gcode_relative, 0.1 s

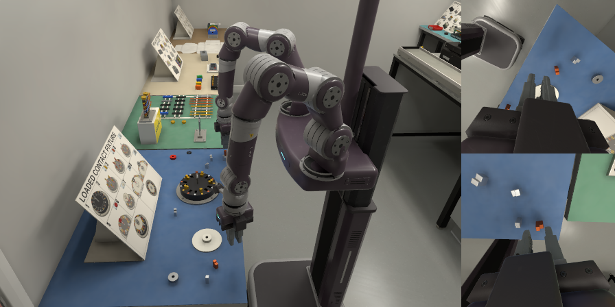R 332 -315 62, -1 1 -100, 19 -98 -1, 26. L 328 298 122, 0 0 -100, 94 34 0, 14. Base. Camera 374 963 877, -4 -83 -56, -100 5 0

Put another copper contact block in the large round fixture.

T1 G91 G1 X-0.3 Y0.1 Z0.2
T2 G91 G1 X-0.3 Y0.1 Z0.1
